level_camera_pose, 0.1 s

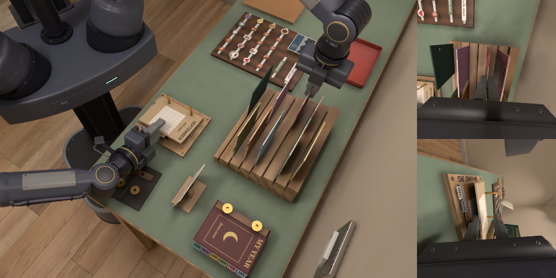R -143 797 484, 51 26 82, 14 -96 22, 28. L 247 669 509, -4 100 2, 85 5 -53, 2. Base. Camera 1654, -1 87 49, 100 1 0
R464699371551526582514404522028 L562667377496600502585505447002 B500500500

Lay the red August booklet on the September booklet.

R461697365552525582511403523025 L562656377496600502585505447000
